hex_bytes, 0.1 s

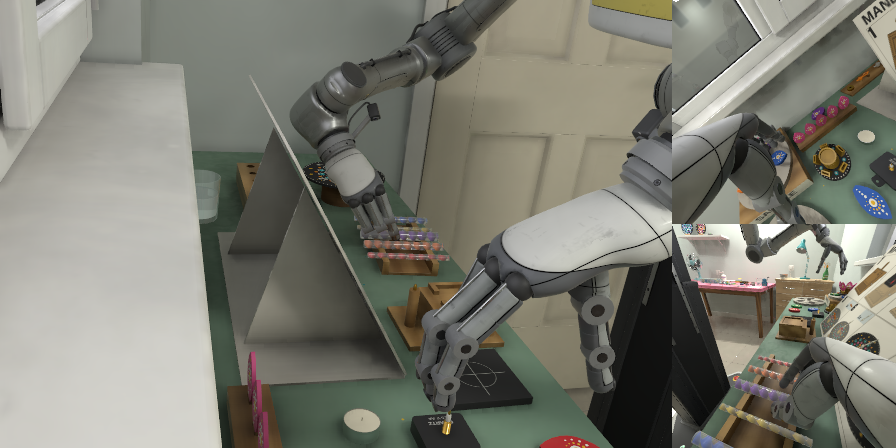R 131 426 1027, 53 84 4, 14 -4 -99, 11, tips 15 31 134, 17 69 135, 7 47 80, -11 43 72. L 153 264 400, 0 100 0, 99 0 16, 104, tips 9 10 133, 25 -112 135, 6 -113 135, -11 -113 131. Base. Camera 463, 4 38 92, 100 -9 0

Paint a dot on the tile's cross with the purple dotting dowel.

7FC80381D800800800F5D800800800800800800800800800800800800800800800800800800000800800800800800800800800800800800800800800800
